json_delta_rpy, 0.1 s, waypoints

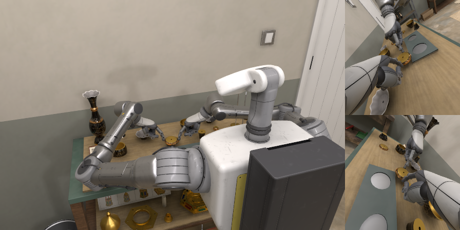R 588 -3 837, 0 0 -100, 45 89 -1, 0, tips 27 84 102, 31 118 131, 6 44 69, -11 41 63. L 627 212 838, -1 0 -100, -18 98 0, 0, tips 27 -85 102, 31 -118 131, 6 -43 71, -11 -41 63. Base. Camera -467 384 1593, 85 -23 -48, -27 -96 -3

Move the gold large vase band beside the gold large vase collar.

{"right": {"position": {"x": 29.5, "y": -28.7, "z": -0.3}, "rotation": {"roll": 0.4, "pitch": -0.3, "yaw": -0.2}, "thumb": {"thumb_x": -0.1, "thumb_y": -1.0, "thumb_z": 0.5}, "index": {"index_x": 2.1, "index_y": 11.8, "index_z": -5.4}, "middle": {"middle_x": 0.4, "middle_y": 0.3, "middle_z": -0.2}, "ring": {"ring_x": 0.1, "ring_y": -0.4, "ring_z": 0.9}}, "left": {"position": {"x": 28.9, "y": -33.0, "z": -0.4}, "rotation": {"roll": -0.2, "pitch": -0.4, "yaw": 0.3}, "thumb": {"thumb_x": 0.4, "thumb_y": -0.2, "thumb_z": -0.2}, "index": {"index_x": 3.2, "index_y": -11.0, "index_z": -5.0}, "middle": {"middle_x": 0.4, "middle_y": 0.4, "middle_z": -1.9}, "ring": {"ring_x": 0.1, "ring_y": 0.5, "ring_z": 0.9}}, "base": {"forward": 0.5, "left": 0.8, "turn_left": 0.0}}
